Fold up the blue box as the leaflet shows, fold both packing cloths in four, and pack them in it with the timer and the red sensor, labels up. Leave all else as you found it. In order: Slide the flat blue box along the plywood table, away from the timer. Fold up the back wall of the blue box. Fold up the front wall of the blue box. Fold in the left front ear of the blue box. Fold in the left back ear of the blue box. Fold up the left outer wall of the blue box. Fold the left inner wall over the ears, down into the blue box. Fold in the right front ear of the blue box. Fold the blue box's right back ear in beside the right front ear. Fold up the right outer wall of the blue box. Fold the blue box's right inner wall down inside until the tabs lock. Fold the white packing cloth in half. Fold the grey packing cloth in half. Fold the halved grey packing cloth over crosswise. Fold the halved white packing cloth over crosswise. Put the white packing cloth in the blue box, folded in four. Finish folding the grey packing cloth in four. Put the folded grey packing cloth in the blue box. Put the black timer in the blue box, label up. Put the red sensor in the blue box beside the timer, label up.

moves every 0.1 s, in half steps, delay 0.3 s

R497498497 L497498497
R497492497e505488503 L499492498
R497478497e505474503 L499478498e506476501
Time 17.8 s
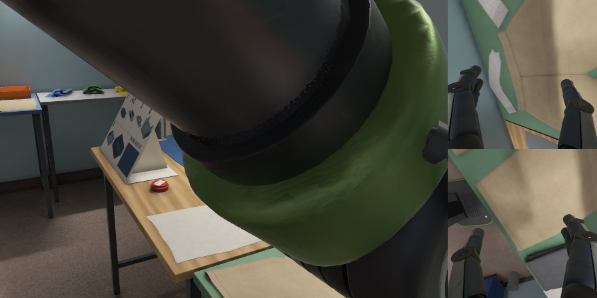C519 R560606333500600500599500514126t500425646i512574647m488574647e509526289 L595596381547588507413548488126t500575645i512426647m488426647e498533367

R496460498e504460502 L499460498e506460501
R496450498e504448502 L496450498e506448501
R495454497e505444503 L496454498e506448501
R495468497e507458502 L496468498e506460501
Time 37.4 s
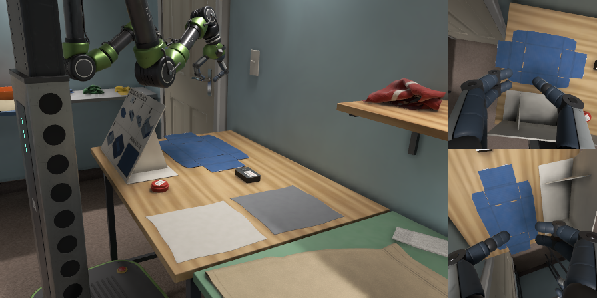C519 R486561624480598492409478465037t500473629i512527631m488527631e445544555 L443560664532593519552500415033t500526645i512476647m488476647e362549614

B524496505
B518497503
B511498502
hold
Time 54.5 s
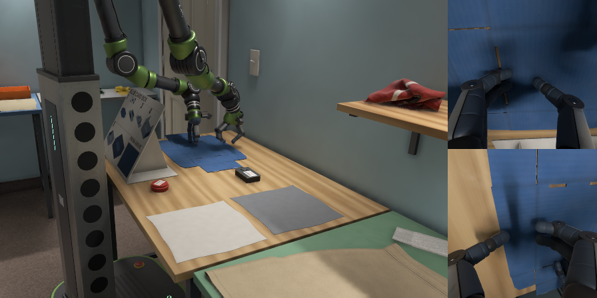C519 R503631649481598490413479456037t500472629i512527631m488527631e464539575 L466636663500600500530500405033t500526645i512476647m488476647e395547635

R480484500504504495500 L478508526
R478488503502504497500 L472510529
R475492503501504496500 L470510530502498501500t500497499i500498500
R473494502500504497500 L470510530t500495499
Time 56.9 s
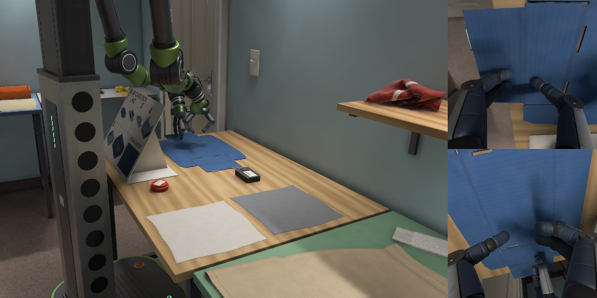C519 R469623653492600497406492466037t500472629i512527631m488527631e448545565 L446637689500600500535500406032t500525645i512477646m488476646e392546643

R500500497
hold
Rt500498503i500502502m500502502
Rt500488511i500512510m500512510 Lt500499500m500495502
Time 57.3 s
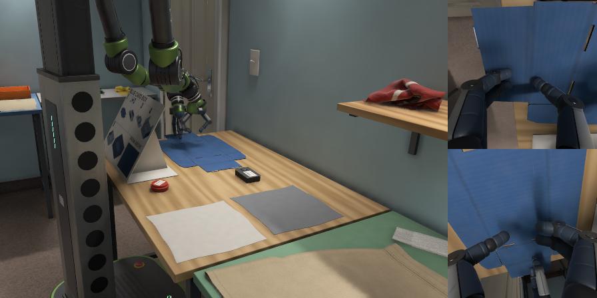C519 R467623653492600497406492467037t500472629i512527631m488527631e448545565 L445636690500600500535500406033t500526646i512476647m488475647e392546643

Rt500471516i500529516m500529516
Rt500461512i500535513m500535513
Rt500468505i500529506m500529506
Lt500498500
Rt500492499i500510499m500510499
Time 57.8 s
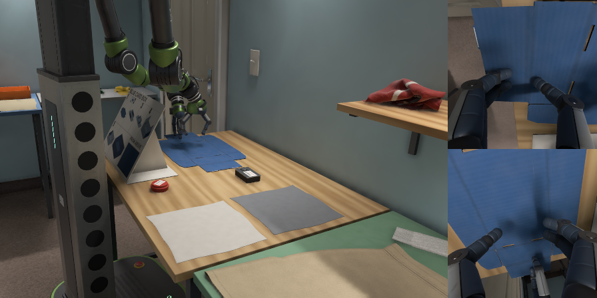C519 R467623653492600497406492467093t500444646i512554647m488554647e448545565 L445636690500600500535500406033t500526646i512476647m488475647e392546643

hold
hold
R514492475501498498500t500501500i500500499m500500499 L497494500t500499500i500497500m500494501
R528486454501496498500i500499500m500499500 L498480503t500501500i500496500m500492501
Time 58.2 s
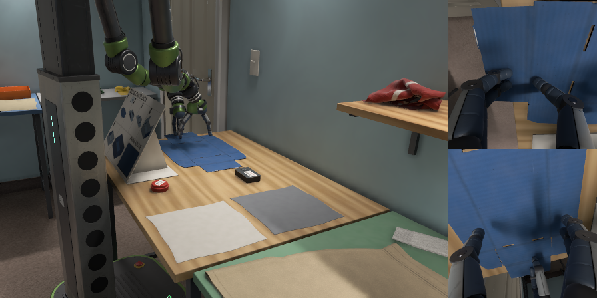C519 R467623653492600497406492467126t500425645i512573647m488573647e448545565 L445636690500600500535500406033t500526646i512476647m488475647e392546643

R540482432501496498500t500505502i500497501m500497501 L500466503i500498500
R542482426501494498500t500501500i500499500m500499500 L504460505502498501500t500503500i500498500m500498500
R541484423t500503501i500497501m500497501 L506472512506490505500i500499500m500502499
R540488425501494498500t500500499i500499499m500499499 L506490525513480513500t500503500i500498500m500502499
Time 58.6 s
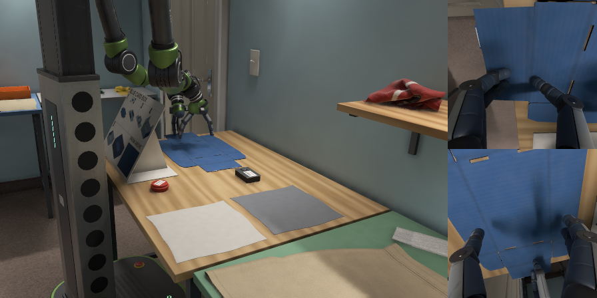C519 R471622647493600497407492465126t500427646i512572647m488572647e448547558 L445634691500600500535500406038t500526646i512473647m488469648e392547642

R540490425500496497500t500504501i500497501m500497501 L509500535517474518500
R539492426500494497500t500501499i500499499m500499499 L511504539518470519500t500503500i500497500m500499500
R539494426t500504501i500497501m500497501 L512502537519470517500i500498500m500499500
R537494425501494498500t500500499i500500499m500500499 L513502535521468516500t500503500i500497500m500497500
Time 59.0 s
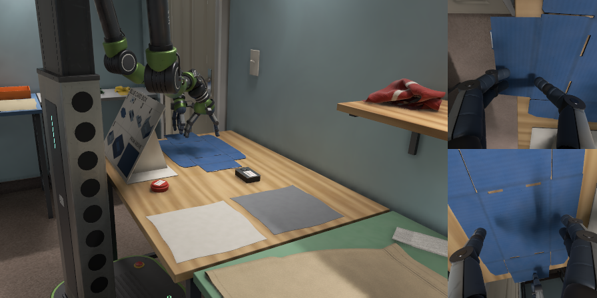C519 R478619634493600498408493462123t500429646i512570647m488570647e448549545 L446631695494600505543507410041t500529646i512471647m488470647e393546642

R538496424t500503501i500498501m500498501 L514498534520468513500
R537498422501494496500t500500499i500500499m500500499 L516496535521468511500t500503500i500497500m500497500
R538500418t500503501i500498501m500498501 L517494533521468509500t500503500
R539502414501494496500t500500499i500499499m500499499 L522492534522468507500t500504500i500497500m500497500
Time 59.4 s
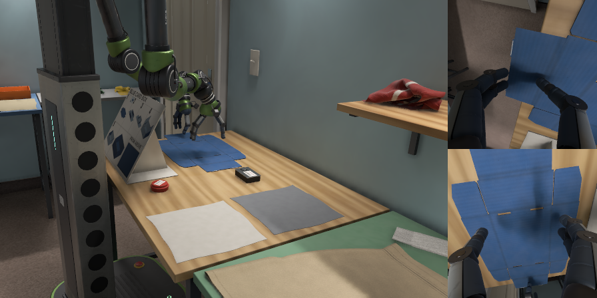C519 R484618622494600498409494460119t500432646i512568647m488568647e445549534 L448632702482597514558522421047t500532646i512468647m488468647e396545645

R541504408t500503501i500498501m500498501 L526490532522466504500
R540508402502494497500t500500499i500499499m500499499 L527490531522466504500t500503500i500496500m500496500
R540510399501494496500t500504501i500497501m500497501 L530490530522466501500
R536512401501494496500t500500499i500499499m500499499 L532488530523466500500t500503500i500496500m500496500
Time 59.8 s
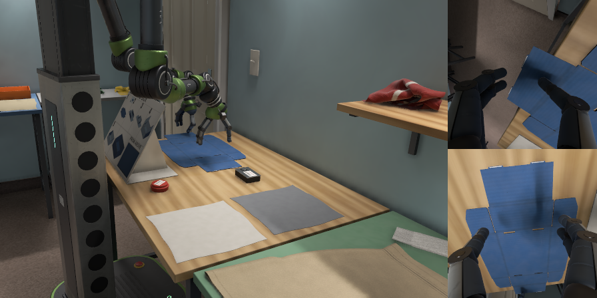C519 R491618608496600498410496457115t500434646i512566647m488566647e440548524 L452631708474594522570534437053t500536646i512466647m488466647e399544646

R534514410501494496500t500502500i500498500m500498500 L536486528522466497500
R529518419t500507501i500495501m500495501 L539484528522466494500t500504500i500497500m500497500
R524520433501496496500t500501500i500499500m500499500 L545482527522468491500
R517522448501496496500t500506501i500495501m500495501 L546482525521468489500t500504500i500496500m500497500
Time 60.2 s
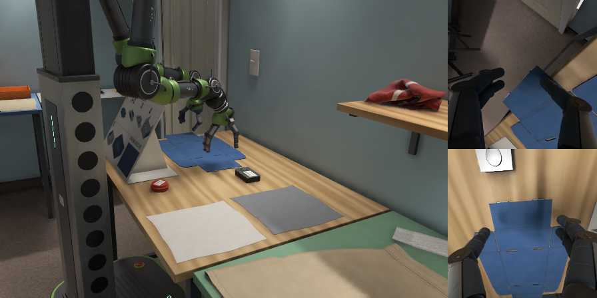C519 R498621591498600499411497454111t500436646i512564647m488564647e431546518 L457629713468591527581541458060t500539646i512462647m488462647e403543648

R510532467t500496499i500502499m500502499 L551482522521468486500i500497500m500497500
R505544484501496498500 L554480521519470485500t500503500i500496500m500496500
R499564494 L558478519519470482500
R498576499 L558478517517474481500
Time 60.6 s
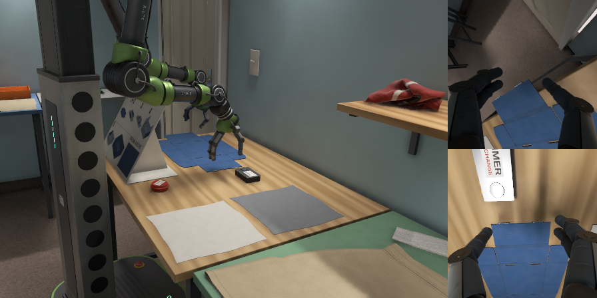C519 R502625582499600500413499451105t500439647i512561647m488561647e425545517 L466626719467589533590540482068t500543646i512458647m488458647e407541649

R498560499 L543482510512482484500t500501500
R498534499
L506496499
hold
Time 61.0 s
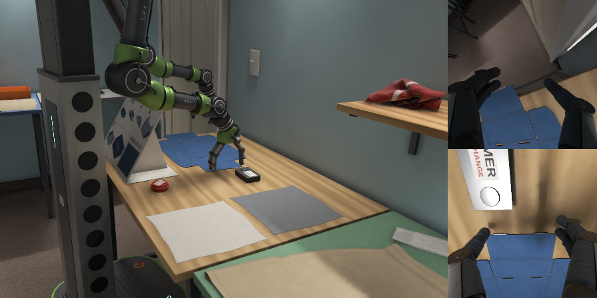C519 R502636581499600500413499450110t500436646i512563647m488563647e427546520 L475623721471589536595532498071t500545646i512456647m488456647e411540650

hold
hold
hold
R498498499
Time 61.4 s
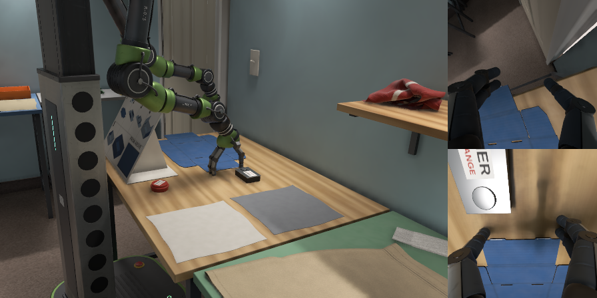C519 R502637581500600500413500450110t500436646i512563647m488563647e428546520 L475622721472589536595531499072t500545646i512456647m488456647e411540650

R497498498 L497500500
hold
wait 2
R495498509
R490500520
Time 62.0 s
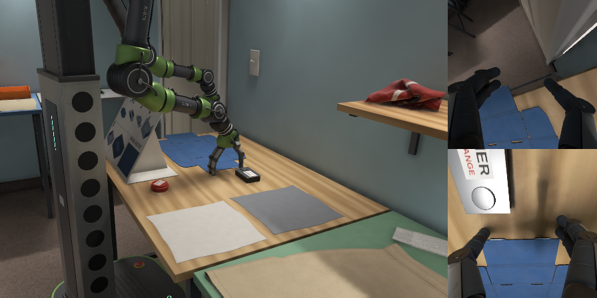C519 R501637581499600500413500450110t500436646i512563647m488563647e428546520 L475623721472589536595531499072t500545646i512456647m488456647e411540650

R487500530
R484500533
R484498533
R484500533
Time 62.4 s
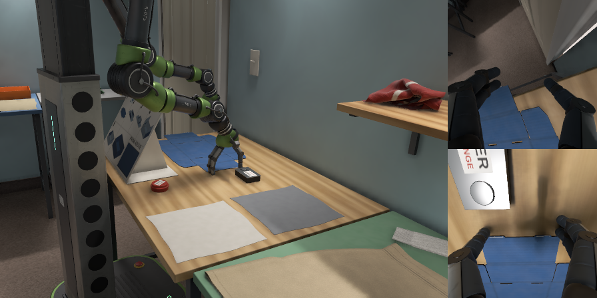C519 R500637584500600500413500450110t500436646i512563647m488563647e429546519 L475623721472589536595531499072t500545646i512456647m488456647e411539650

R484500533
R486500535
R486498532
R486498532
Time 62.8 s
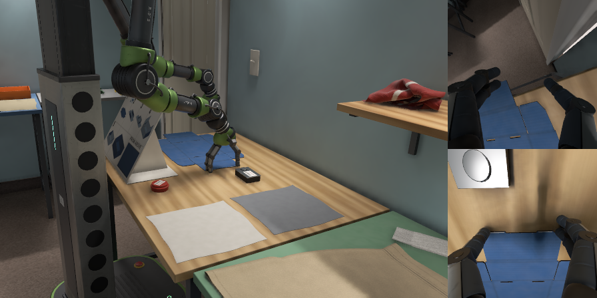C519 R498637590500600500413500450110t500436646i512563647m488563647e432547520 L475623721472589536595531499072t500545646i512456647m488456647e411539650

R487498533
R486500535
R486500535
R487500533
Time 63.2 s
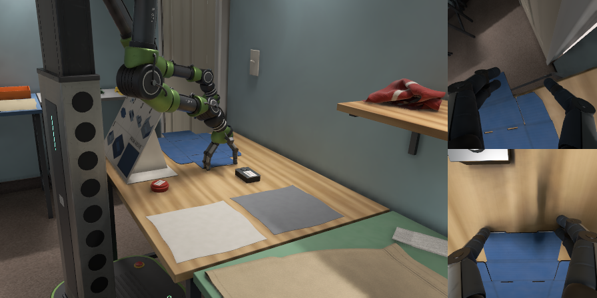C519 R496637595500600500413500450110t500436646i512563647m488563647e435548521 L475623721472589536595531499072t500545646i512456647m488456647e411540650

R487498533
R487498533
R487498533
R487500533
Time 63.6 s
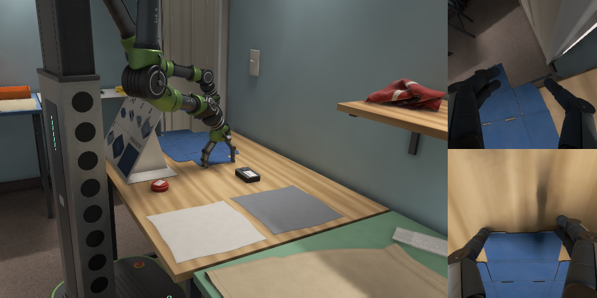C519 R494637601500600500413500450110t500436646i512563647m488563647e438548524 L475623721472589536595531499072t500545646i512456647m488456647e411540650

R489500534
R488500536
R489498534
R489498534
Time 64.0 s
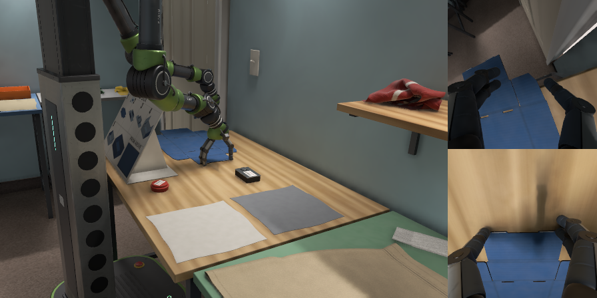C519 R492637607500600500413500450110t500436646i512563647m488563647e441549527 L475623722472589536595531499072t500545646i512456647m488456647e411540650

R487498533
R489498534
R491500521
hold
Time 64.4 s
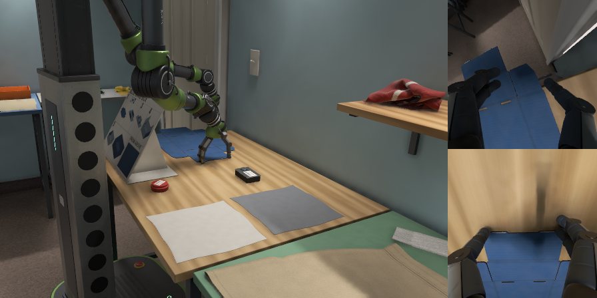C519 R490637613500600500413500450110t500436646i512563647m488563647e443549531 L475623722472589536595531499072t500545646i512456647m488456647e411540650

hold
hold
R491464511500502500500t500503500i500497500m500496500
R483434525501504498500t500509501i500493501m500493501 L498498499
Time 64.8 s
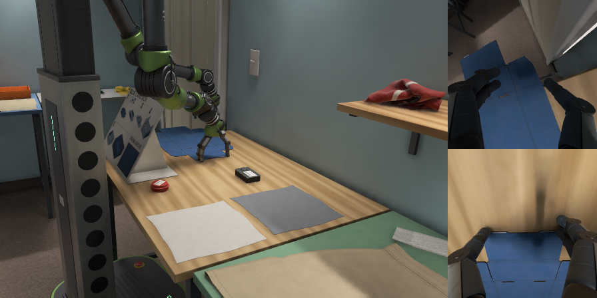C519 R489637616500600500413500450110t500436646i512563647m488563647e444549533 L475623722472589536595531499072t500545646i512456647m488456647e411540650

R471430548501510498500t500520502i500485502m500485502
R459454567500514500500t500522501i500482502m500483502
R448476591500516500500t500497499i500501499m500500499
R440486608499516502500t500496498i500501498m500500498
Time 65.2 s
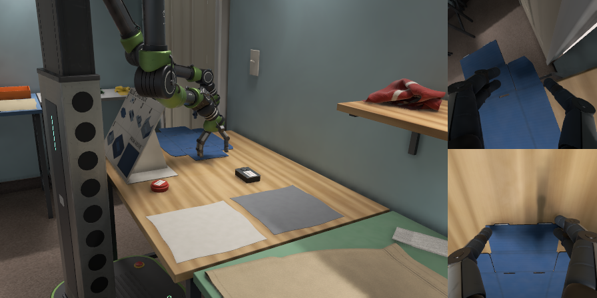C519 R487629620500600501412500452094t500445647i512556648m488556648e444549533 L475623722472589536595531499072t500545646i512456647m488456647e411540650

R437490615500516500500t500499498i500502498
R439492612500518500500t500512499i500494500m500494500
R448494591500516500500t500502500i500496500m500496500
R462494566500514500500t500505500i500494500m500493500
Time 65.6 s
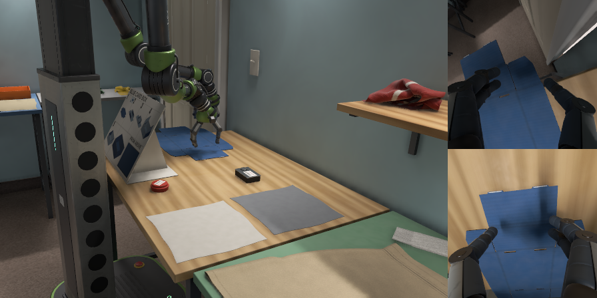C519 R478626637500600500408500461083t500450646i512551647m488550647e447549547 L475623722472589536595531499072t500545646i512456647m488456647e411540650

R474496540500510500500t500499500i500498500m500498500
R485496523t500504500i500498500m500498500
R491498515t500513498i500492499m500492499
R493500512t500505500i500495500m500495500
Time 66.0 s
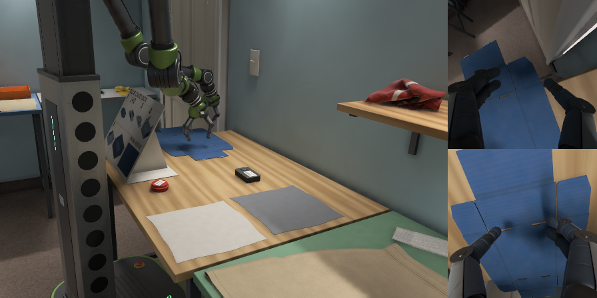C519 R471626650501600500405501469071t500456646i512545647m488544647e447546562 L475623722472589536595531499072t500545646i512456647m488456647e411540650

R494500511t500502500i500495500m500495500
R494500511t500503500
R493500510500502500500t500512498i500492499m500492499
R493502510t500505500i500495500m500495500 L498498499500498500500
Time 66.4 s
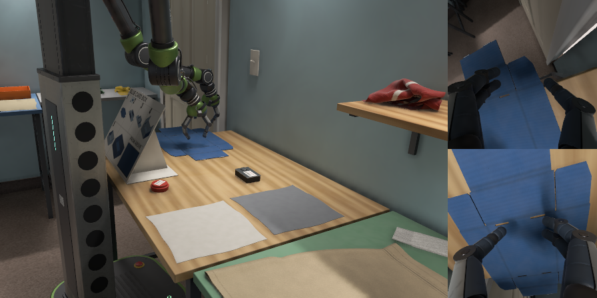C519 R469626653501600500405501470059t500463645i512540647m488539646e447545565 L475623722472589536595531499072t500545646i512456647m488456647e411540650

R494502508i500495500m500495500 L497502498500496500500
R495502506t500501501i500495500m500496500 L495506496500494500500
R495502506i500495500m500495500 L495508496498492499500
R494504505t500504500i500495500m500495500 L495510496497490500500
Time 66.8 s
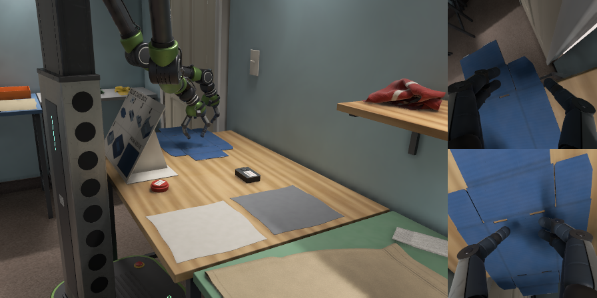C519 R468626655501600500404501471047t500470645i512534646m488533646e447544568 L475623722471589536595531500072t500545646i512456647m488456647e411540650

R495504506t500504500i500495500m500496500 L494510498497490500500
R496504505502502501500t500505500i500495500m500496500 L495512496497490500500
R496506505t500504500i500495500m500496500 L495512496497492500500
R498506503i500496500m500496500 L495514496497492500500
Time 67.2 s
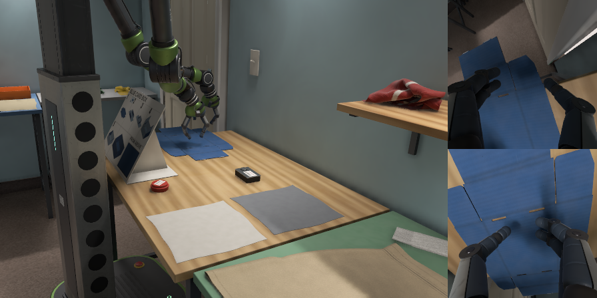C519 R467627656501600500404501471037t500473645i512528646m488528646e447543570 L474625721469589533595531504072t500545646i512456647m488456647e412539651

R496508502i500496500m500496500 L495514496498492499500
R497508500t500504499 L497514498498490499500
R497510500t500501500 L497514498498492499500
R499510502500502500500t500504499i500497499m500497499 L498514499497492500500
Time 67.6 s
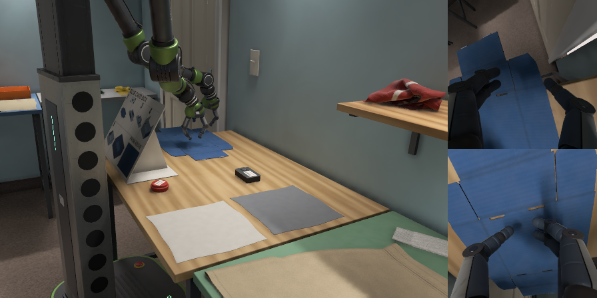C519 R467628658500600500404500472029t500477645i512523646m488523646e447542571 L473628721468590530595531508072t500545646i512456647m488456647e413538652

R499512502t500499500i500500501m500499500 L498516496
R499510502t500498501i500500501 L500516497
R497512500 L500516497
R498514499 L500518497
